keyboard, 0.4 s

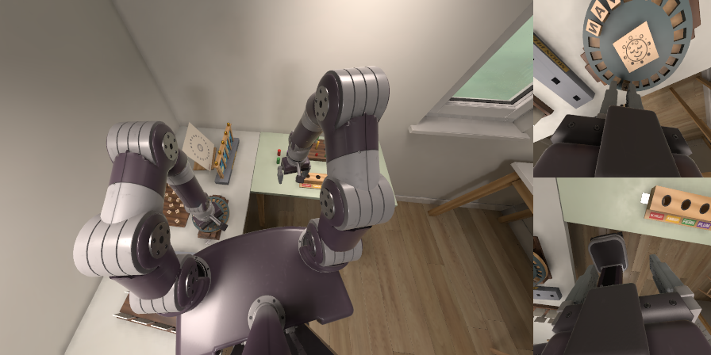R 106 639 384, 0 100 0, 97 0 23, 94. L -220 746 223, 0 100 0, 73 0 68, 19. Base. Camera 1648, 0 86 52, 100 0 0

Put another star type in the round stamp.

R> a1 L> a88 r11 w12 q14 z4
